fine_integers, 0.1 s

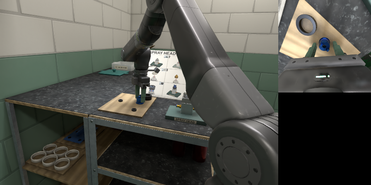R 691 86 947, 0 0 -100, -96 -27 0, 56. Base. Camera -134 236 1237, 94 -16 -30, -16 -99 3
69092,8588,94711,-25064,18907,-17,5610,0,0,0

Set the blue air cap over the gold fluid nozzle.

69067,8576,94256,-25058,18905,-23,5610,-3,-24,1
